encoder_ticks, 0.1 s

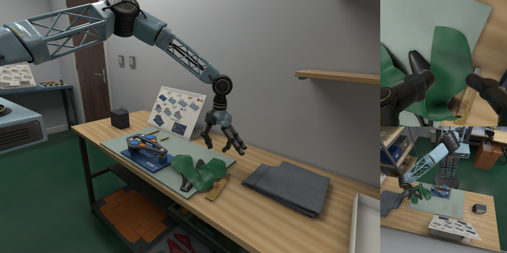R joints 3 65 -48 84 53 57 17, 711 -398 116, -1 1 -100, 14 -99 -1, 44, tips 0 -25 176, 30 124 158, 0 43 178, -30 125 157. Torso joints 583. Base. Camera -36 -726 514, 79 50 -36, 55 -84 4
2078,2784,1503,3009,2656,2691,2238,44,0,-25,176,30,124,158,0,43,178,-30,125,157,583,0,0,2048

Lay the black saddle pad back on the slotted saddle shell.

2056,2807,1460,3009,2699,2716,2469,44,0,-25,176,30,125,156,0,43,178,-30,124,158,583,0,0,2048
